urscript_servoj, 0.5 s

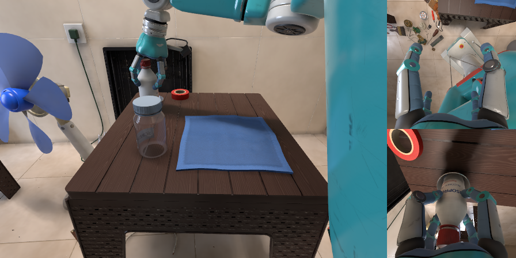R joints 56 64 -29 88 70 -82 -63, 602 -389 90, 23 11 -97, 0 99 12, 48, tips 0 -30 123, 31 0 123, 0 32 123, -32 0 123. L joints 129 28 -59 112 -63 97 27, 289 -23 348, 0 0 -100, 0 -100 0, 126, tips 0 73 123, 73 0 123, 0 -73 123, -73 0 123. Torso joints 106. Camera 143 -67 259, 57 -64 -52, -75 -66 0
servoj([0.9732, 1.1086, -0.5111, 1.5311, 1.2261, -1.4278, -1.0970]) # right
rq_move(157) # right
set_thumb([0.000, -0.030, 0.123]) # right
set_index([0.031, 0.000, 0.123]) # right
set_middle([0.000, 0.032, 0.123]) # right
set_ring([-0.032, 0.000, 0.123]) # right
servoj([2.2478, 0.4808, -1.0355, 1.9523, -1.1065, 1.6873, 0.4784]) # left
rq_move(0) # left
set_thumb([0.000, 0.073, 0.123]) # left
set_index([0.073, 0.000, 0.123]) # left
set_middle([0.000, -0.073, 0.123]) # left
set_ring([-0.073, 0.000, 0.123]) # left
set_torso([0.106])

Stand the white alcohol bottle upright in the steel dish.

servoj([0.9739, 1.1072, -0.5127, 1.5318, 1.2242, -1.4283, -1.0949]) # right
rq_move(144) # right
set_thumb([0.000, -0.034, 0.123]) # right
set_index([0.035, 0.000, 0.123]) # right
set_middle([0.000, 0.035, 0.123]) # right
set_ring([-0.036, 0.000, 0.123]) # right
